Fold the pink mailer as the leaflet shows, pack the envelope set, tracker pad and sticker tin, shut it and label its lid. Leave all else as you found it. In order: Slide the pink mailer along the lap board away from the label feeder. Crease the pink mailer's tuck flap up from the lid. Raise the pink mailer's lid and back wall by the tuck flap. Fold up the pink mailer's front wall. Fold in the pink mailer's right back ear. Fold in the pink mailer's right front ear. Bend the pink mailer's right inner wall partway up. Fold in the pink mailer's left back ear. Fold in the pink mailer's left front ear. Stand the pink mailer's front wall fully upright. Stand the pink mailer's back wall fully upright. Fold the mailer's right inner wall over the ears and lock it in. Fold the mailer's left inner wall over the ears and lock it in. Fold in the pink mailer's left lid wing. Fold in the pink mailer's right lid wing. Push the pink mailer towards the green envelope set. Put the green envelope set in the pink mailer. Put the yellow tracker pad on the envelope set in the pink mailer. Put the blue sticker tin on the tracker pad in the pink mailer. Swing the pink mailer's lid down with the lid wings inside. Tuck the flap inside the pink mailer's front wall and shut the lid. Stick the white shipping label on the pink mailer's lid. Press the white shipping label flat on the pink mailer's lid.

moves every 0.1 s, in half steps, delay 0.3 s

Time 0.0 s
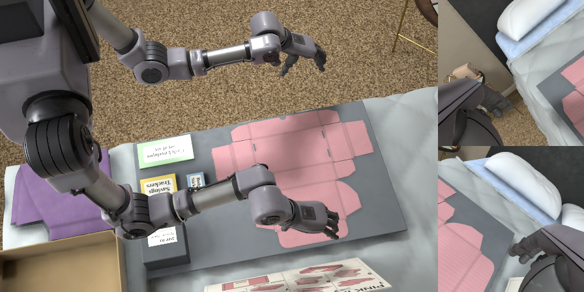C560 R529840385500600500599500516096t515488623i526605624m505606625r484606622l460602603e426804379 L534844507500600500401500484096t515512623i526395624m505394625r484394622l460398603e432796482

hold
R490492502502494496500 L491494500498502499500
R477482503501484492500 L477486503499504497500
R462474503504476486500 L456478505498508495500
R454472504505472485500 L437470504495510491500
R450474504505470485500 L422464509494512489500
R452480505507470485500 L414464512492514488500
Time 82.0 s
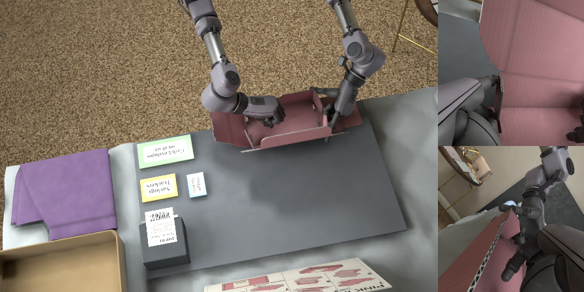C560 R513870478536590478592469524007t515531623i522564625m505543574r489540566l473538559e459803553 L543869485419558505487475596096t512525617i531354593m505457574r489460566l473463559e555804577

Lt501500500i499503504
Li499508510
L493502505t502499501i499509511
Lt502499501i499509510
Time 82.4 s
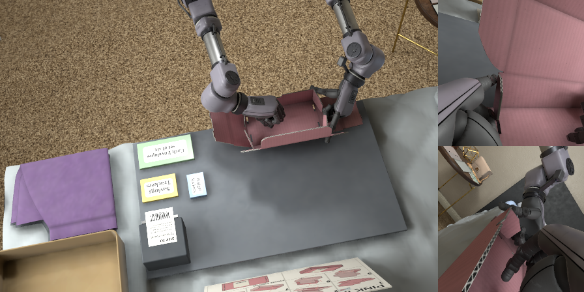C560 R513870478536590478592469524007t515531623i522564625m505543574r489540566l473538559e459803553 L543869484419558504487475596096t512530614i531353592m505457574r489460566l473463559e555804577

Li499510509
Lt502499501i499510509
Li499510509
Rt507465501 Li499506505
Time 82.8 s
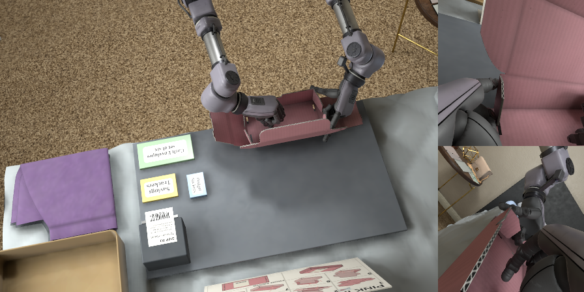C560 R513870478536590478592469524007t515531624i522564625m505543574r489540566l473538559e458803553 L543869484419558503486475596096t512530614i530360601m505457574r489460566l473463559e555804578

hold
Rt507466501
hold
hold
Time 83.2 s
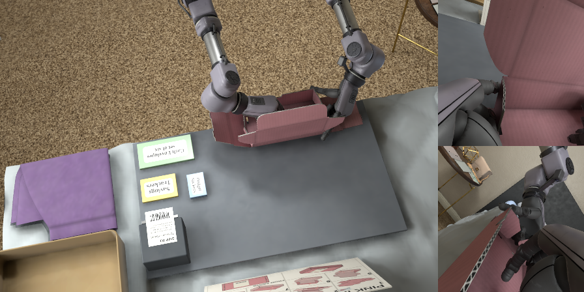C560 R513870478536590478592469524008t515531623i522564625m505543574r489540566l473538559e458803553 L544868484419558503486476596096t512529615i529367608m505457574r489460566l473463559e555804578

hold
hold
hold
Rt507467502
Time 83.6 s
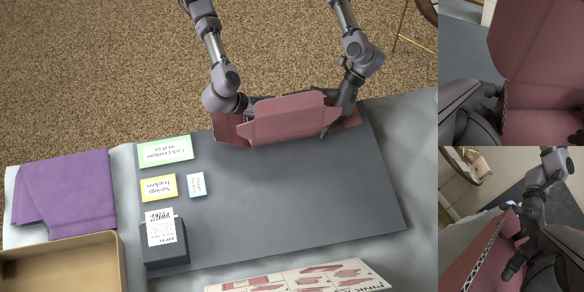C560 R513870478536590478592469524008t515531623i522564625m505543574r489540566l473538559e459803553 L544868484419558503486476596096t512529615i529370611m505457574r489460566l473463559e555804578

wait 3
Rt507467503
hold
hold
Rt507467502 L491500509493494507500
L490496513484488516500
L490494513478488523500
L490496511480488525500t502502499i500503502
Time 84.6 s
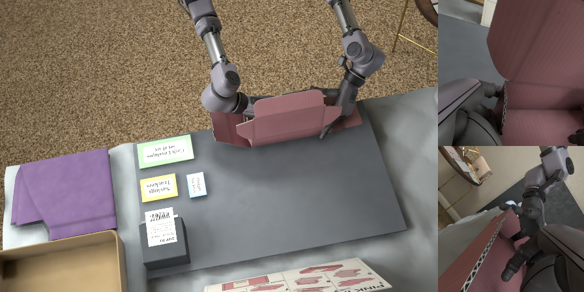C560 R513870478536590478592469524007t516531624i522564625m505543574r489540566l473538559e458803553 L544868484419558503486476596096t512529615i529370611m505457574r489460566l473463559e555804578

L493500509488492528500t502503498
L491504507494496527500i500503502
L491506507499498520500i500501501
hold
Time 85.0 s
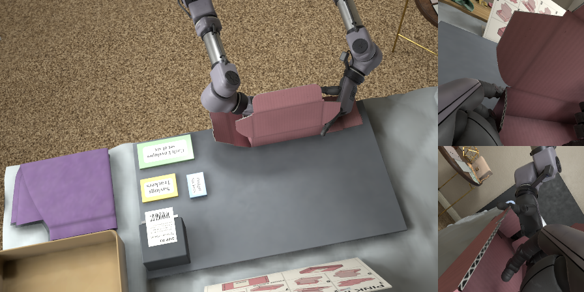C560 R513870478536590478592469524007t516532624i522564625m505543574r489540566l473538559e458803553 L543867485412547490481486597096t512529615i528372612m505457574r489460566l473463559e558805583

Lt501498502i501499500
Rt507466501
hold
L486510510t501502499i500502502
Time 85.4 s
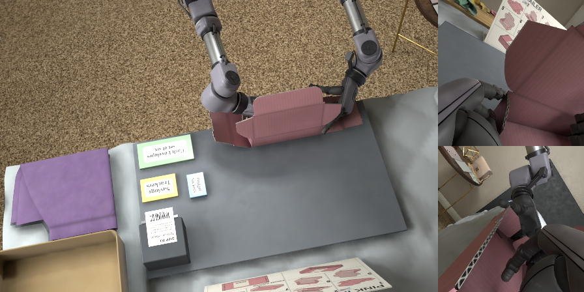C560 R513870478536590478592469524007t516531624i522564625m505543574r489540566l473538559e458803553 L544865484408537486480487597096t513533612i528375614m505457574r489460566l473463558e561804582

Li499503502
Lt500503498i499505503
hold
Lt500502498i500502501
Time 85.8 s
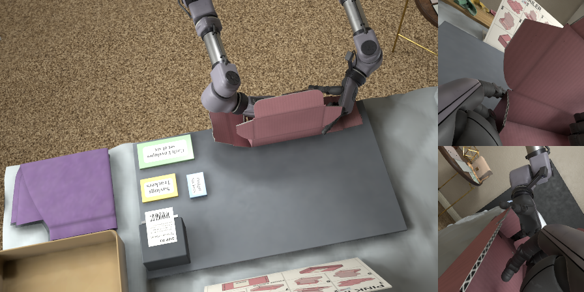C560 R513870478536590478592469524008t516531623i522564625m505543574r489540566l473538559e458803553 L544866484408537487480487597096t514529615i528374614m505457574r489460566l473463558e561804582

hold
Rt507467503
hold
Rt507468503
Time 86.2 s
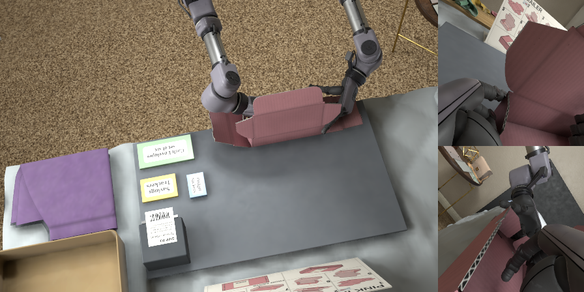C560 R513870478536590478592469524008t516531623i522564625m505543574r489540566l473538559e458803553 L544865484408537485479487597096t513532613i528377616m505457574r489460566l473463558e561804582

Rt507465501i500502500
R486518514t507460500i500506500
R484494510t508455498i501509500
R475468506502500502500t508453496i501511500
